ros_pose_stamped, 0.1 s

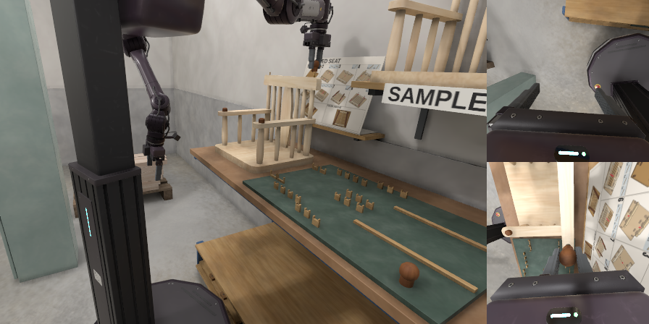R 713 -138 1186, 0 0 -100, 96 -26 0, 30. L 187 270 758, -1 23 -97, -29 -93 -21, 110. Base. Camera -383 -686 1162, 73 61 -32, 65 -76 3
right_pose: {position: {x: 0.7130, y: -0.1381, z: 1.1858}, orientation: {x: 0.795, y: 0.607, z: 0.002, w: 0.002}}
right_gripper: {position: 0.0300}
left_pose: {position: {x: 0.1870, y: 0.2699, z: 0.7578}, orientation: {x: -0.983, y: 0.146, z: 0.021, w: 0.112}}
left_gripper: {position: 0.1100}
base: {forward: 0.0000, left: 0.0000, turn_left: 0.000}

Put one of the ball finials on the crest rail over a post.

right_pose: {position: {x: 0.7115, y: -0.1397, z: 1.1859}, orientation: {x: 0.795, y: 0.607, z: 0.002, w: 0.002}}
right_gripper: {position: 0.0002}
left_pose: {position: {x: 0.1869, y: 0.2698, z: 0.7579}, orientation: {x: -0.983, y: 0.146, z: 0.021, w: 0.113}}
base: {forward: 0.0000, left: 0.0001, turn_left: 0.000}
